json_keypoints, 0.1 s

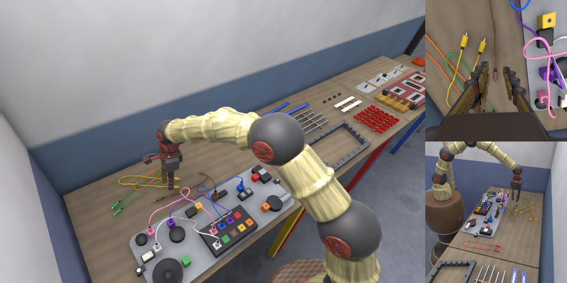R 628 305 928, 0 6 -100, -100 -5 -1, 28. Base. Camera 31 411 1755, 64 -31 -70, -38 -92 6
{"arm": {"points": [627.2, 297.7, 1047.4, 651.4, 306.2, 927.8, 603.9, 303.8, 927.4]}, "base": [0.0, 0.0, 0.000]}

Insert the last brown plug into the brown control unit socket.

{"arm": {"points": [629.6, 300.8, 1018.0, 654.5, 309.3, 898.6, 607.0, 309.4, 898.1]}, "base": [-0.1, 0.0, 0.000]}
